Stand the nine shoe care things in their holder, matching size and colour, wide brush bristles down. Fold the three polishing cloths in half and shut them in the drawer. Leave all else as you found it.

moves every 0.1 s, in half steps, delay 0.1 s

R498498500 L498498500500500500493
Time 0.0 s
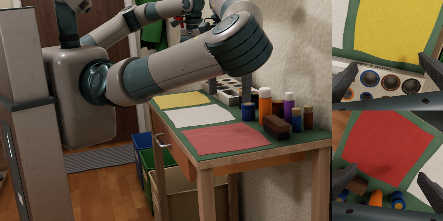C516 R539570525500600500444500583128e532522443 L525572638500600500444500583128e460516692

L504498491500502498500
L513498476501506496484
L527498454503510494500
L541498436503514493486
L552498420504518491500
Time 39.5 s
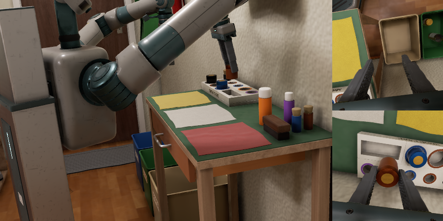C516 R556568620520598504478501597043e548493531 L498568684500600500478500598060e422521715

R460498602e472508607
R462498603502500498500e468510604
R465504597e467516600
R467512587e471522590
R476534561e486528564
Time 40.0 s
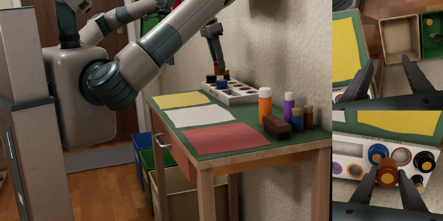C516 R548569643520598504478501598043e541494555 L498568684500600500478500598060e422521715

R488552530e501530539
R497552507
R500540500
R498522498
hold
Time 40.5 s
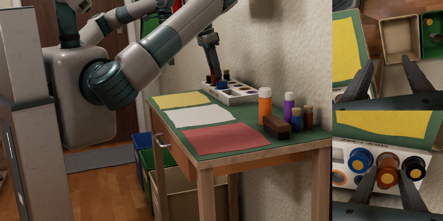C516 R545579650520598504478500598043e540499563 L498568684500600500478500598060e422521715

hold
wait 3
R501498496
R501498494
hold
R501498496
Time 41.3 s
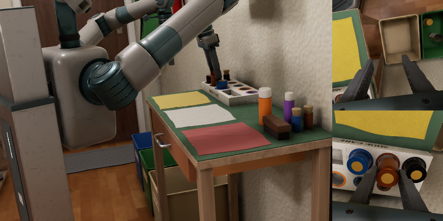C516 R545579650520598504478500598043e541499563 L498568684500600499478500598060e422521715

hold
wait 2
R498500498
R498504498
R499506496
R499508496
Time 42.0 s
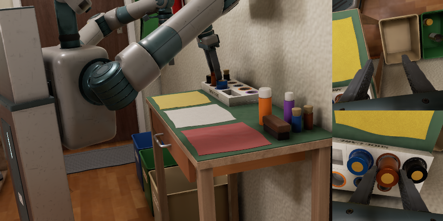C516 R546580649520598504478500598043e541500563 L498568684500600500478500598060e422521715

R499510496
R498510498
R500510498
R500510498
R498510498
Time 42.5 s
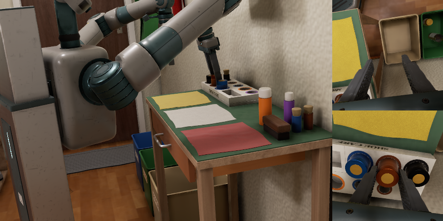C516 R546583649520598504478500598043e542501563 L498568684500600499478500598060e422521715

R498510498
R498510498
R500510498
R500510498
R498508498
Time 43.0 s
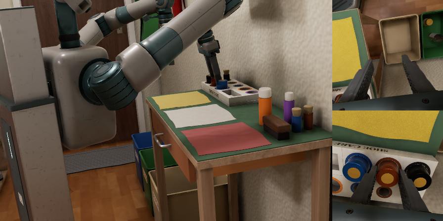C516 R546586649520598504478500598043e542502564 L498568684500600500478500598060e422521715

R498498498
hold
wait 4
R498498498500500500510
R498498498500500500508
hold
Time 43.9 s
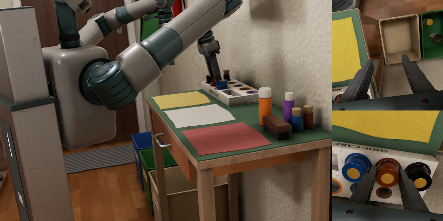C516 R546586649520598504478500598053e542503564 L498568684500600499478500598060e422521715

hold
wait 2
R501480496
R501460494
R503440486502500500500
R505434472
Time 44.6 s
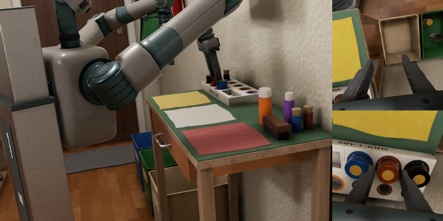C516 R546582649520598504478500597051e542501563 L498568684500600499478500598060e422521715

R511446441
R516464414
R522478394e528480404
R524484386e528484397
R522484386e524488397
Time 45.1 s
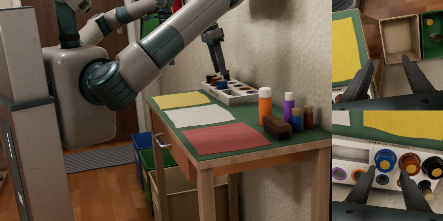C516 R549573633521598505478499597051e545495549 L498568684500600499478501598060e422521715

R522484386e522494394
R521484388e518498395
R522484386498500502503e516502395
R521484388e512506394
R523484388e508508392
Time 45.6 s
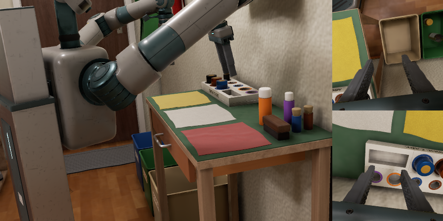C516 R554570608520598505477499597054e549493523 L498568684500600499478501598060e422521715

R521484388e502512391
R521484388e500518390
R521486388e496522391
R521484388e492526393
R521486388e488528394
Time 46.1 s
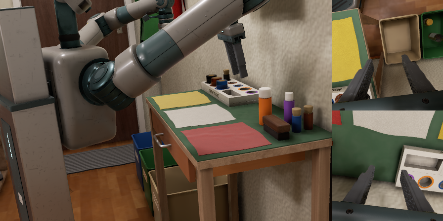C516 R559566582520598505477499597054e549496497 L498568684500600499478500598060e422521715

R521484388
R523488388
R525492389
R525496389e477552404
R525498391e474552410
